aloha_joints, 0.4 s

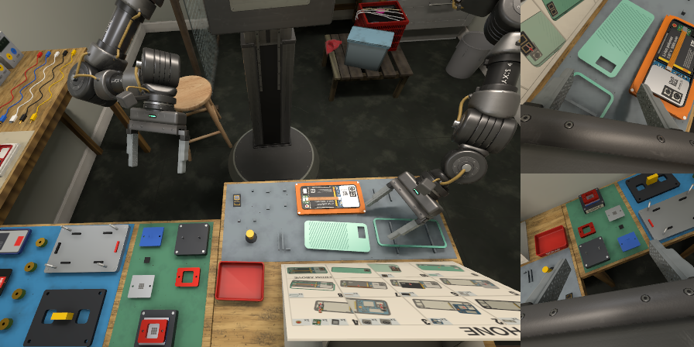R joints 41 44 -59 134 39 -104 -144, 542 -292 206, 74 -19 -64, -24 -97 1, 110. L joints 83 39 -123 72 -8 27 -117, 650 238 45, 27 -68 -68, -96 -28 -9, 88. Torso joints 754. Camera 874 -42 675, -52 -3 -85, 5 100 -6
[1.441, 0.688, -2.146, 1.258, -0.146, 0.470, -2.037, 0.80, 0.708, 0.765, -1.026, 2.339, 0.682, -1.819, -2.515, 1.00, 0.754]

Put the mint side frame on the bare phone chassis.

[1.412, 0.516, -2.261, 0.803, -0.146, 0.962, -2.210, 0.80, 0.707, 0.765, -1.025, 2.338, 0.685, -1.818, -2.518, 1.00, 0.754]
